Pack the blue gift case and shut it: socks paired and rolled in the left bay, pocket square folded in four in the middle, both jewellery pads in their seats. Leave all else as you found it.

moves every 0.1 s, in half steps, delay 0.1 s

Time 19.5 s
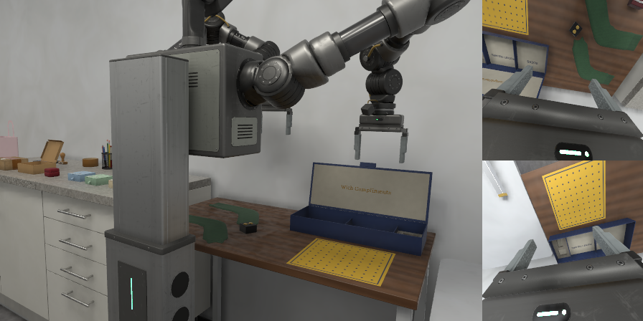C507 R599525501500600500417500556110e603429445 L531510581500600500417500556110e472413588

hold
B497500506
B491500521
R498498500 L496500500 B483499539
R494496501 B478499551
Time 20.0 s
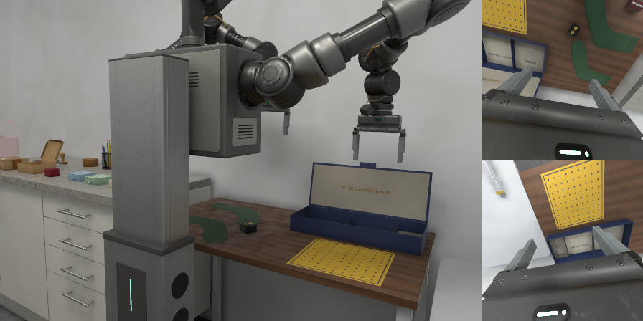C507 R599525503499600500416499554110e603429447 L529511581500600500416500554110e469413587

B478499551
B483499539
B490500522
R508506501
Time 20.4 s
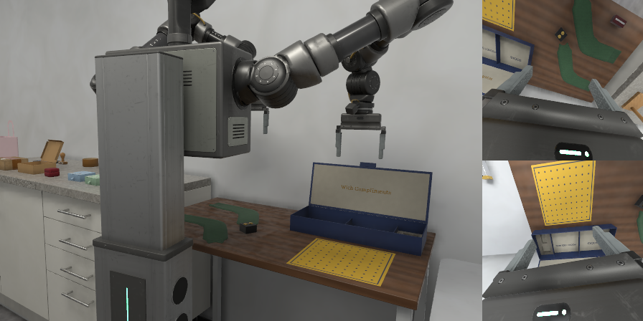C507 R589524515500600500409500541110e604428461 L508510582500600500409500541110e451413580

R510506499 L510502501
hold
hold
hold
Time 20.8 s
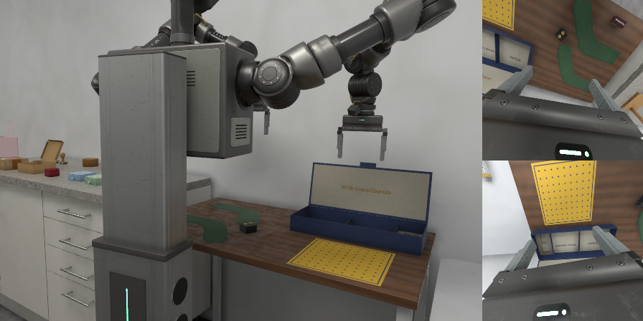C507 R591525515499600500409499541110e604429461 L510511582500600500409500541110e449413579

R496498500500500500460 L481512504500492500460
R500500500500500500460 L468532512500480500460
R502502500500500500460 L447556524500466500460
R500500502500500500460 L426572531500454500465
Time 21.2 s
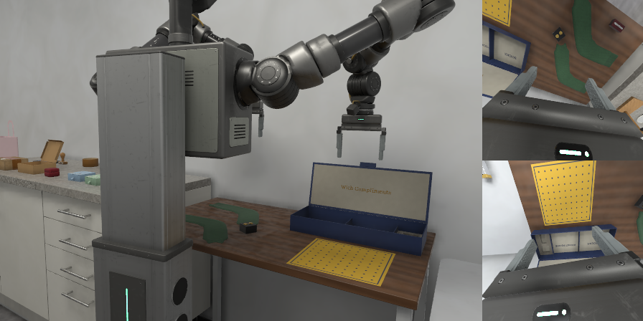C507 R590525515500600500409499540100e604429461 L505515583500600500405500532088e448414581

R498498502500500500467 L409584533500446500500
L405586535500444500500
L405588535500444500500
L409586533500444500500
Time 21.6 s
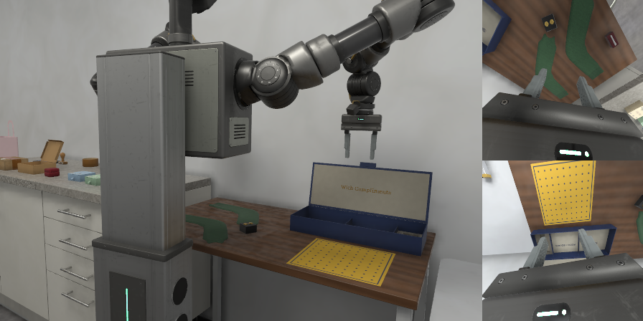C507 R590525515500600500409499540060e604429461 L488531590500600500400500496060e439422595

L409586533500446500500e433578568
L409586533500444500500e421598573
L407588535500444500500e411606568
L407588535500444500500e411606554
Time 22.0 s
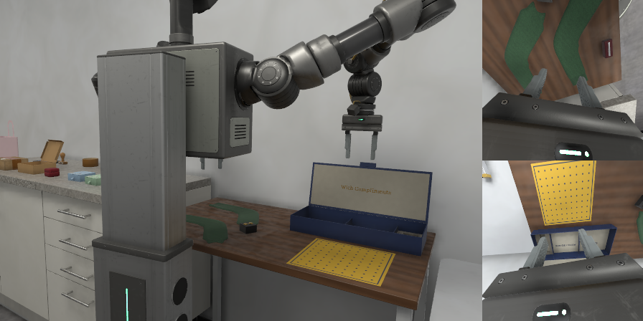C507 R590525515499600500409499541060e604429461 L470549597500600500409500458060e425438609

L407588535502446500500e402608542
L409586533502446500500e400602530
L412584532502446500500e399602518
L415578532500448500500e405588506
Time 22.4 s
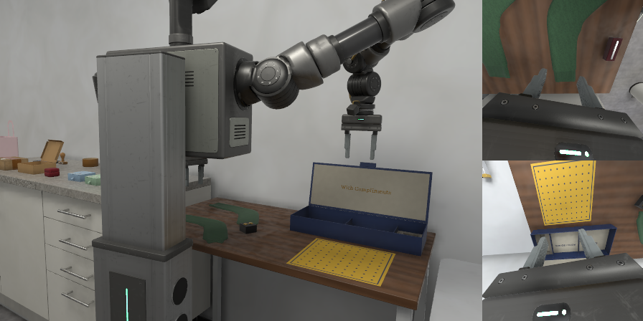C507 R590525515499600500409499540060e604429461 L451566604500600500431500427060e406459618

L428566526500458500500
L449546518500472500500
L477524507502486500500
R502502498
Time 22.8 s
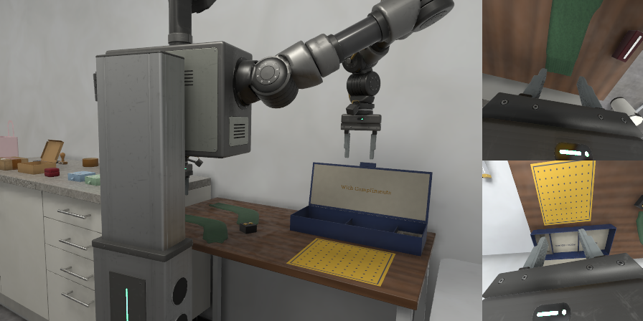C507 R590525515500600500409500541060e604429461 L438578609500600500453500412060e390473618

L502498500
L500498500
hold
hold
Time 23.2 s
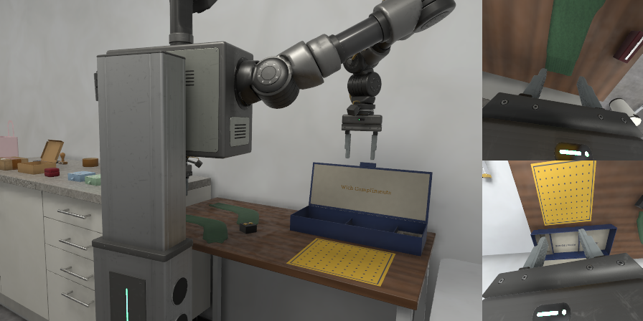C507 R590525515499600500409499540060e604429461 L438579609500600501453501412060e389474618

hold
hold
R500498500
hold
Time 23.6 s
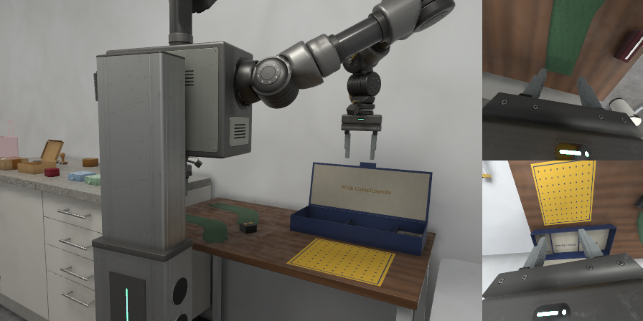C507 R590525515500600500409499540060e604429461 L438579609500600501453501412060e389474618

hold
R498500500
hold
hold
R502502498
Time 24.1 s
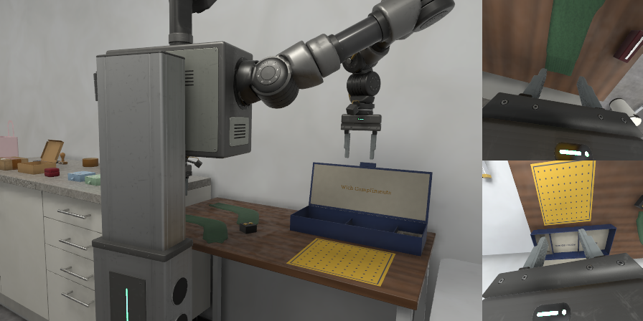C507 R590525515500600500409499540060e604429461 L438579609500600501453501412060e389474618

R502504496502500502500
R503508492503500504500
R505514489505498505500
R506520487505498507500
